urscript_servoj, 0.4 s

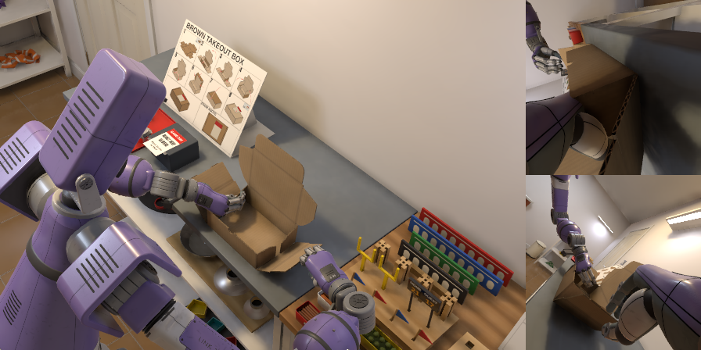R joints 49 60 -30 81 140 -68 -98, 486 -250 103, 27 58 -77, 7 78 62, 16, tips 15 31 125, 21 62 125, 4 62 126, -13 63 121. L joints 49 49 -57 115 7 -26 -36, 526 94 42, 93 5 -37, -1 99 10, 0, tips 16 -43 124, 19 -55 125, 5 -53 125, -13 -52 122. Torso joints 469. Base. Camera -172 -847 1272, 46 55 -69, 77 -63 1
servoj([0.8601, 1.0398, -0.5274, 1.4072, 2.4388, -1.1919, -1.7076]) # right
rq_move(213) # right
set_thumb([0.015, 0.031, 0.125]) # right
set_index([0.021, 0.062, 0.125]) # right
set_middle([0.004, 0.062, 0.126]) # right
set_ring([-0.013, 0.063, 0.121]) # right
servoj([0.8535, 0.8540, -0.9971, 2.0140, 0.1283, -0.4583, -0.6264]) # left
rq_move(255) # left
set_thumb([0.016, -0.043, 0.124]) # left
set_index([0.019, -0.055, 0.125]) # left
set_middle([0.005, -0.053, 0.125]) # left
set_ring([-0.013, -0.052, 0.122]) # left
set_torso([0.469])
set_base([0.000, 0.000, 0.0000])

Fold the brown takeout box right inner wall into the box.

servoj([0.8521, 1.0034, -0.5335, 1.3550, 2.4153, -1.2093, -1.7463]) # right
rq_move(214) # right
set_thumb([0.015, 0.031, 0.124]) # right
servoj([0.8323, 0.8414, -0.9860, 1.9865, 0.0954, -0.4341, -0.6270]) # left
rq_move(254) # left
set_thumb([0.021, -0.075, 0.107]) # left
set_index([0.019, -0.037, 0.117]) # left
set_middle([0.005, -0.041, 0.118]) # left
set_ring([-0.012, -0.049, 0.120]) # left
set_base([0.000, 0.000, -0.0004])
